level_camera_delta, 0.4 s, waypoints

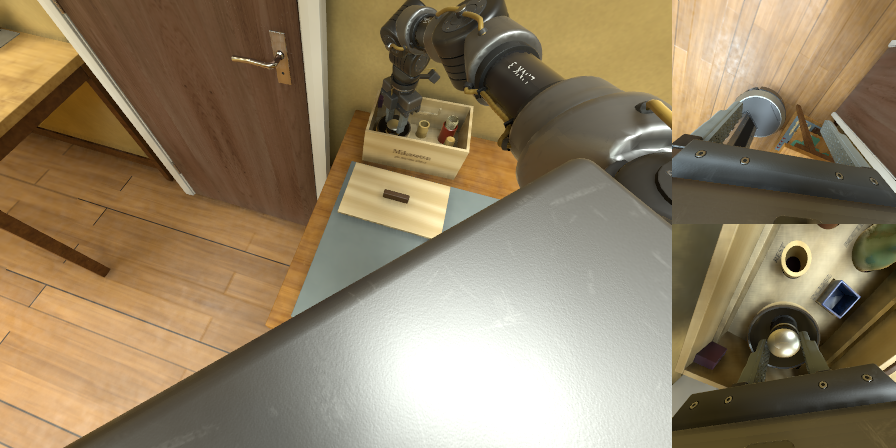R 170 654 678, 0 100 0, 53 0 -85, 42. L -501 422 64, 0 100 0, 5 0 100, 110. Base. Head -30 62. Camera 739, 0 88 47, 100 0 0

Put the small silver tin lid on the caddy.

R500502500500500500490 L500500500 B500500500
